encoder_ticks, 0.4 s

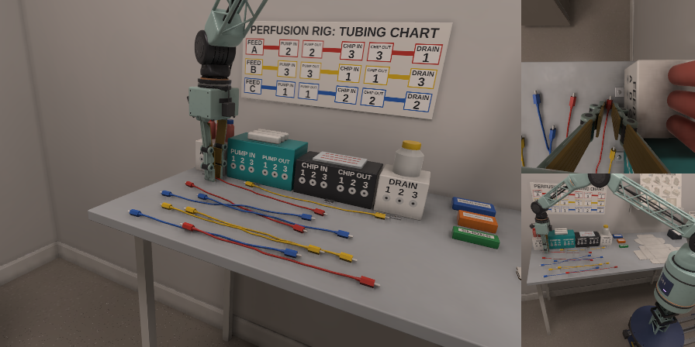R joints 31 65 62 0 53 -23, 893 -524 23, 0 0 -100, -14 -99 0, 19. Torso joints 164. Base. Camera 358 259 343, 42 -85 -32, -89 -46 6
2404,2785,2756,2048,2652,1783,19,164,0,0,2048

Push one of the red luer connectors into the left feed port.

2404,2784,2756,2048,2651,1783,6,164,0,0,2048
